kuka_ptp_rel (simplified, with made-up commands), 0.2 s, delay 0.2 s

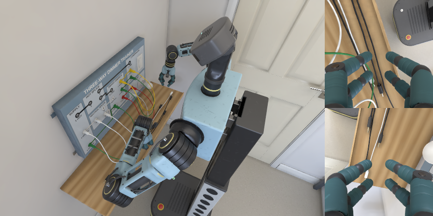R joints 75 92 -90 121 84 -71 12, 374 -373 188, 7 7 -99, 95 30 9, 20, tips 19 -18 131, 19 18 131, -19 18 131, -19 -18 131. L joints 36 35 -77 124 38 -88 60, 310 42 91, 11 -13 -99, -93 34 -14, 20, tips 19 18 131, 19 -18 131, -19 -18 131, -19 18 131. Torso joints 798. Base. Camera 2 545 1016, 26 -62 -74, -90 -43 5

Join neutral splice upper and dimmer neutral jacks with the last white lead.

R: PTP_REL {A1 -3.92, A2 -3.03, A3 -2.22, A4 -7.03, A5 -1.01, A6 5.15, A7 2.06}
R: GRIP(20.9)
L: PTP_REL {A1 0.32, A2 -1.55, A3 2.12, A4 -5.78, A5 2.19, A6 -0.43, A7 1.37}
L: GRIP(20.4)
